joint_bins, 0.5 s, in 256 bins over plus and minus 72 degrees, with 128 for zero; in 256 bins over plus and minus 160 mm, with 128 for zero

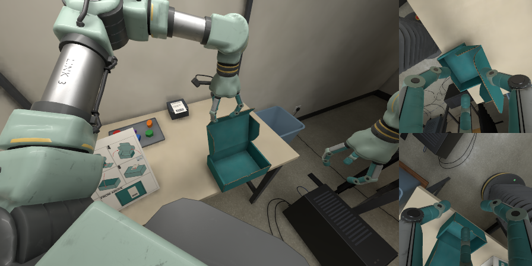R joints 104 46 -106 99 130 -100 -67, 508 -262 262, 0 0 -100, -86 51 0, 60, tips 0 -38 147, 33 19 147, -33 19 147. L joints 119 27 -117 95 143 -92 -45, 512 144 331, -1 0 -100, 65 76 -1, 59, tips 0 38 146, 33 -19 147, -32 -19 146. Torso joints 423. Base. Camera 99 36 678, 62 29 -73, 42 -91 0

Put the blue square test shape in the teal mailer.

128 128 128 128 128 128 128 108 128 128 128 128 128 128 128 128 128 128 128 128 128 128 128 128 107 128 128 128 128 128 128 128 128 128 128 131 167 119
